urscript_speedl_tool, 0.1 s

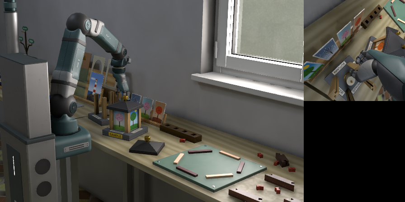R -168 589 2225, -38 80 46, 49 60 -63, 12, tips 18 48 119, 24 74 96, 5 76 103. Base. Camera 710, 0 26 96, 100 -1 0

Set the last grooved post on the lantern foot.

speedl(in_tool([0.000, 0.000, 0.000, 0.00, 0.00, 0.00]), a=5)
rq_move(215)
set_thumb([-0.031, -0.150, 0.060])
set_index([0.000, 0.000, 0.000])
set_middle([0.000, 0.000, 0.000])
set_base([0.000, 0.000, 0.00])
